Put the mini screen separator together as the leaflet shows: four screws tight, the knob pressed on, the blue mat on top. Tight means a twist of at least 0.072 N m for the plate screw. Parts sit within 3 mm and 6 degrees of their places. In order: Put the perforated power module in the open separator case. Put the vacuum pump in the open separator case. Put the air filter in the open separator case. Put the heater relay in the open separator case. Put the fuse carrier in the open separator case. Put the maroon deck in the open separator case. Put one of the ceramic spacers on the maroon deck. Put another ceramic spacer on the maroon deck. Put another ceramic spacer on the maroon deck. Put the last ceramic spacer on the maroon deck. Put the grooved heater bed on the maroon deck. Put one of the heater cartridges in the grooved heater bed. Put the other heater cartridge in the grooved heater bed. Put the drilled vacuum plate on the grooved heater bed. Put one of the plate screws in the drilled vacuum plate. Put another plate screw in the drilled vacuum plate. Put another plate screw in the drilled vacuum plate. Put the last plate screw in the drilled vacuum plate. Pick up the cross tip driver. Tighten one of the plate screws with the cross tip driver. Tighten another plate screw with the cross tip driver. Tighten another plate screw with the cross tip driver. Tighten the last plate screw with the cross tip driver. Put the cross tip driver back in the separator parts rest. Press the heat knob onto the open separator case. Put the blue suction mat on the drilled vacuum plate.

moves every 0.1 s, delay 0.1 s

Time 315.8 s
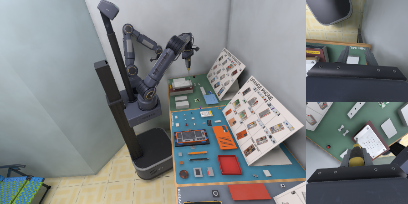C534 R552634554500600500421500439029e520564484 L495660601500600500505500600044e436549603

R500502499500561500500
R500502499500562500500
R499502499500561500500
R499502499500561500500
R499502499500561500500
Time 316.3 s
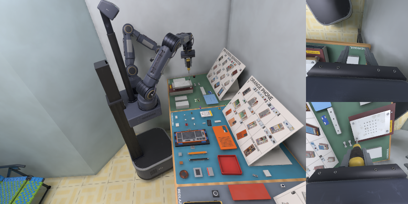C534 R552634554500600500408500540029e514560487 L495660601500600500505500600044e436549603

R499502499500562501500
R499502499500561501500e494497508
R499502499500562501500
R499502499500562500500
R499502499500561500500
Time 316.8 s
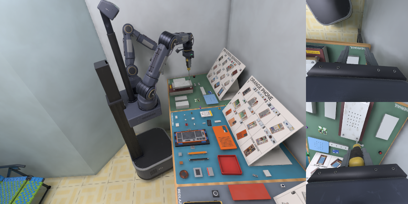C534 R552634554500600500491500600029e509557491 L495660601500600500505500600044e436549603

R499502499500562500500
R499502499500561501500
R499502499500562501500
R498502499500561500500
R498502499500561500500
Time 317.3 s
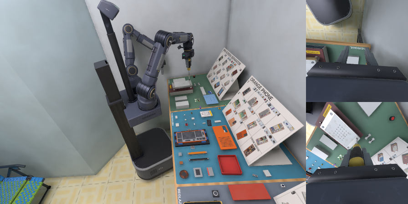C534 R552634554500600500584500555029e504555496 L495660601500600500505500600044e436549603

R498502499500561500500
R499502499500558500500
R499502500500538500500
hold
hold
